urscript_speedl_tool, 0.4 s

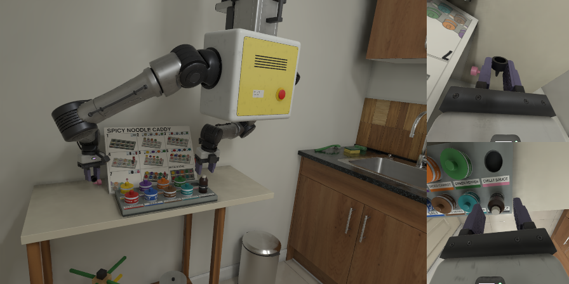R -8 411 1137, -11 98 17, 84 0 54, 56. L -483 462 1086, 5 100 -4, -70 0 -72, 25. Base. Camera 537, 2 24 97, 100 -8 0

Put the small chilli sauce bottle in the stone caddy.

speedl(in_tool([0.175, 0.134, -0.048, 0.13, 0.21, -0.49]), a=5) # right
rq_move(104) # right
speedl(in_tool([0.130, -0.055, -0.098, 0.00, -0.65, 0.14]), a=5) # left
rq_move(214) # left
set_base([0.000, 0.000, 0.000])
